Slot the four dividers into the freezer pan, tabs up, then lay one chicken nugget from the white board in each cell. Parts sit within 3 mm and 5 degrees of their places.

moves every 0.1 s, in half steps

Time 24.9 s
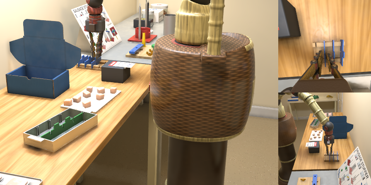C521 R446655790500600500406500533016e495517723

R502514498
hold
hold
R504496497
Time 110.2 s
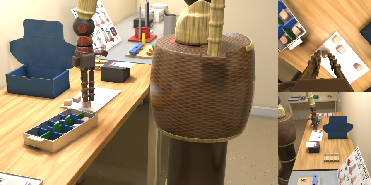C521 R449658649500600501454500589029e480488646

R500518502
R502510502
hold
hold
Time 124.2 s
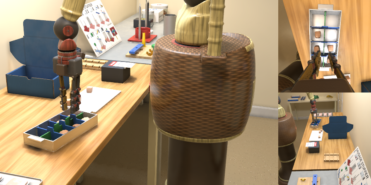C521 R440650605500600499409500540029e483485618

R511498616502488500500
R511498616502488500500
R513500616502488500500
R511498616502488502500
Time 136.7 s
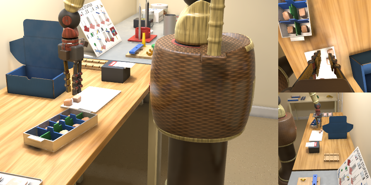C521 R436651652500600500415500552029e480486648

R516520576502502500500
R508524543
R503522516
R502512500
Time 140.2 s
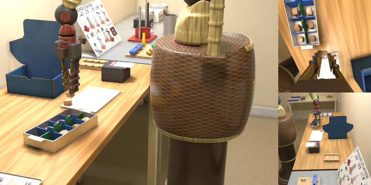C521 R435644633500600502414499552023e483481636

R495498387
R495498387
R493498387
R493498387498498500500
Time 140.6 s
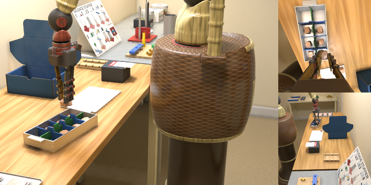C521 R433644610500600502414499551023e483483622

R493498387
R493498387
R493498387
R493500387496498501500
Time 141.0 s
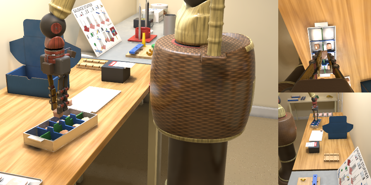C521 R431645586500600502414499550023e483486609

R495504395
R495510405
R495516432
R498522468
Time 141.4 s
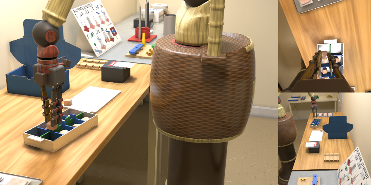C521 R430647567500600501413499550023e483492598

R501518496
R503508506
R501500504
R502498502
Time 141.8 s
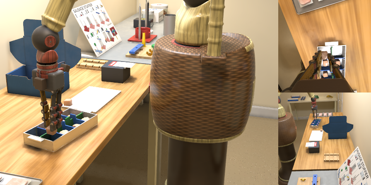C521 R430650566500600500413500550023e482494597

hold
hold
hold
hold
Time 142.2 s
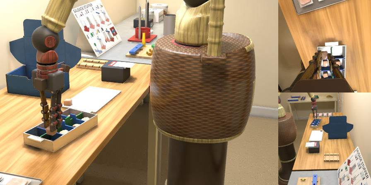C521 R430650566500600500413500550023e482494597

hold
hold
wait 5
R500512502
R500528502
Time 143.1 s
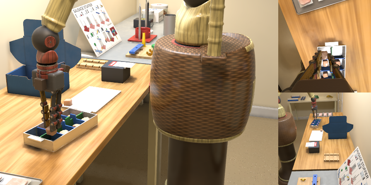C521 R430651566500600500413500550023e481495597

R501536504
R500534502500500500500
R502530502
R504526501
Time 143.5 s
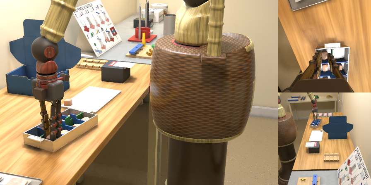C521 R429659566500600500413500550023e478501595

R505514503
R502504502
hold
R502496502
hold
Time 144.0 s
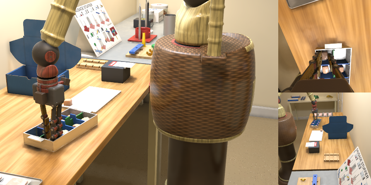C521 R429661566500600500413500550023e478502595

hold
R502496502500500500508
hold
hold
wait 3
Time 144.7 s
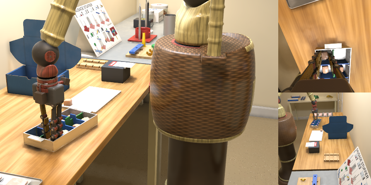C521 R429661566500600500413500550029e478502595

hold
hold
R502482502
R502452502
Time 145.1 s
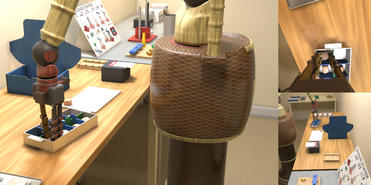C521 R429661566500600501413500550030e478502595

R503436516500508500500
R503444540500520500500
R503468562500530500500
R500482575500536500500
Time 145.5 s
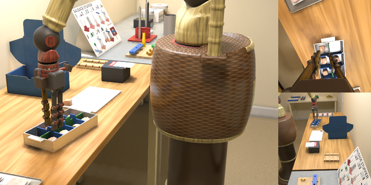C521 R430650573500600500420500560031e481493601

R501492581500538500500
R501496581500538500500
R503498581500536500500
R503496581502536500500
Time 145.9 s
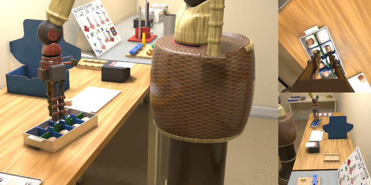C521 R429650589500600499439500579031e480490610

R503498583502536500500
R501496583502538502500
R503498583500538500500
R503496581500536500500
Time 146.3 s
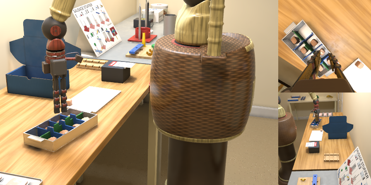C521 R430650606500600500462500592031e479488620

R503498583502536500500
R501498583502536502500
R501498581502538502500
R503496581500538500500
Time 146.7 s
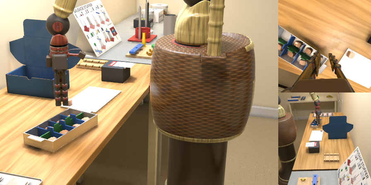C521 R430650623500600500487500599031e478487630

R503496583500536500500
R503498583502536500500
R501498581502536500500
R501500581502536500500
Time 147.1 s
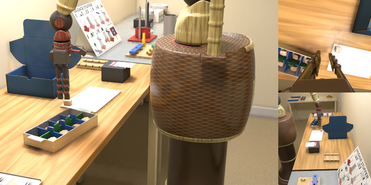C521 R430650639500600500514500599031e478487640

R502506577500536502500
R502514567502532502500
R502520546502524500500
R502522522
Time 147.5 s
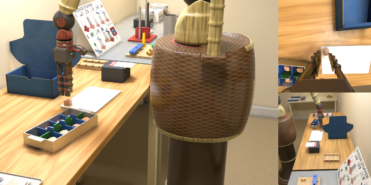C521 R430653653500600500535500594031e476489648

R503518506
R502508500
hold
R504498501
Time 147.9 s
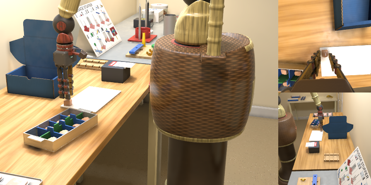C521 R430656653501600501536499593031e475492649

hold
hold
R500506502500502500504
R502516502500504500500
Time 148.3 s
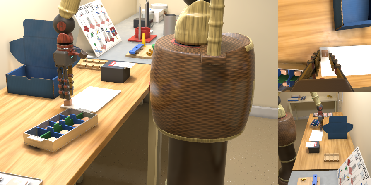C521 R430657653500600501537499593031e474492649

R502522502
R502518502
R502508502
hold
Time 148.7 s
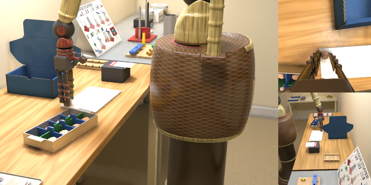C521 R430661653501600501538499593035e472495649

R502496502
hold
hold
hold
R502496502500500502488
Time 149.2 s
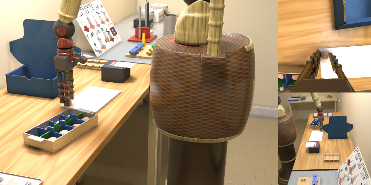C521 R430661653501600501538499593035e472495649

Re487502505
hold
R502498502
hold
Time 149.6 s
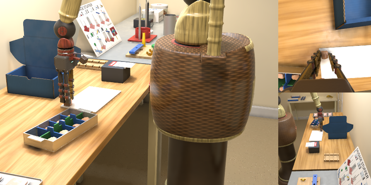C521 R430661653500600501538499593028e472495649

hold
hold
R502496502498500500497
hold
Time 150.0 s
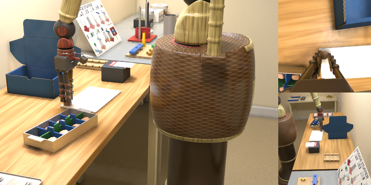C521 R430661653500600501538500593021e472495649

hold
R502482502
R502456502
R499436496500494500500
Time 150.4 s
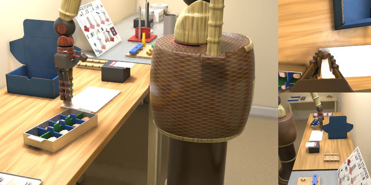C521 R430658653500600500538500593021e474492649

R501432484500480500500
R497444464500468500500
R494458444500464498500
R489474431500462498500
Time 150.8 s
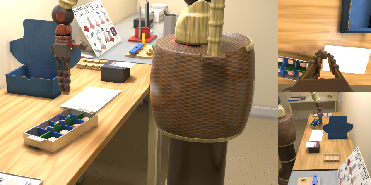C521 R429646646500600500520500598021e479484644

R488486427500462498500
R490494425500462500500
R490496425500464500500
R490496427498464500500
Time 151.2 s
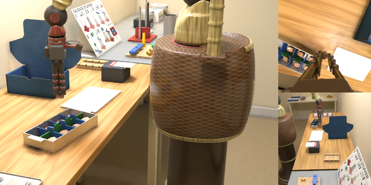C521 R426645631500600501493499600021e479484634

R490496427498462500500
R490496425498462500500
R490496425498462500500
R488498425498464500500
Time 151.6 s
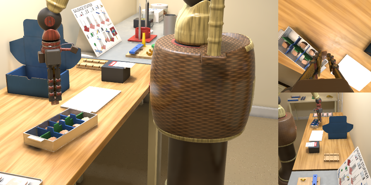C521 R423645615500600501466499594021e478486625

R488496427498464500500
R490496427500462500500
R490496425500462500500
R490496425498462500500
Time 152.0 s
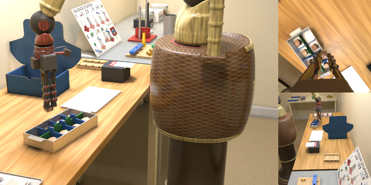C521 R420645599500600501443499582021e477488616

R490498425498464500500
R490498427498464500500
R490498427498464500500
R489502431498464500500
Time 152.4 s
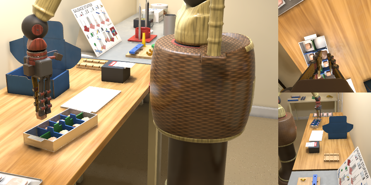C521 R418645583500600501423500564021e477491608

R490508437498466500500
R496516456500476500500
R498518480
R502516498498498500500
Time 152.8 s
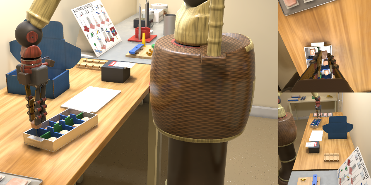C521 R416649573500600501413500550021e475496602

R503508504
hold
hold
hold
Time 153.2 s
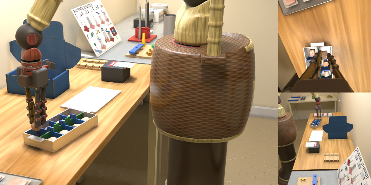C521 R416650574500600500413500550021e475497602

R502496502
hold
hold
hold
hold
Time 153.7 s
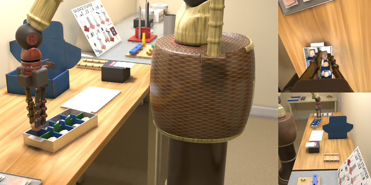C521 R416650574500600500413500550021e475497602

hold
hold
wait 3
R503512504
R503528504
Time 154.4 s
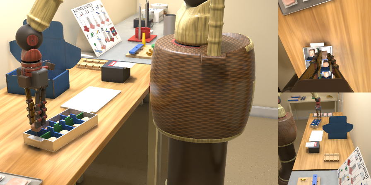C521 R416652574500600500413500550021e474498602

R505538503
R502534502
R502530502
R505526503
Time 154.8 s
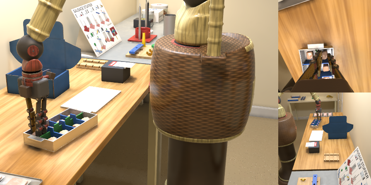C521 R416660574501600500413500550021e472504601

R503514504
hold
hold
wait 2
R502496502500498500510
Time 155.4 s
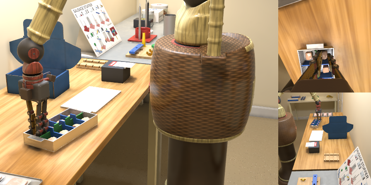C521 R416661574500600500413500550021e471505600

hold
hold
hold
hold
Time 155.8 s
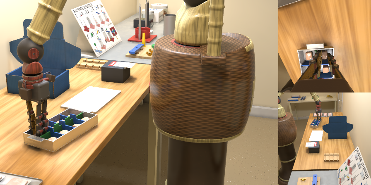C521 R416661574501600500413500549023e471505600

hold
hold
hold
R502494500
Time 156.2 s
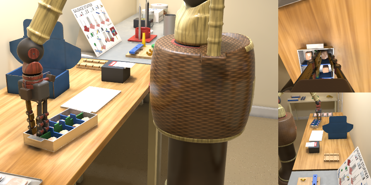C521 R416661574500600500413500549030e471505600

R502470500
R502440502
R502420502
R505422503
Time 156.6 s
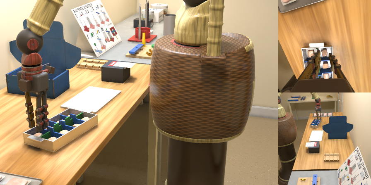C521 R416652574500600500413500549031e474498602

R502448502
R502478502
hold
hold
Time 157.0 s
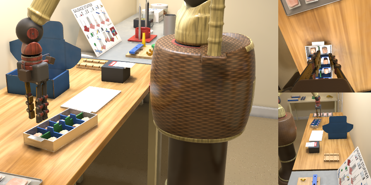C521 R416646574500600500413500549031e476494603

R507476507500500500539
R517454515
R525428524
R534418528
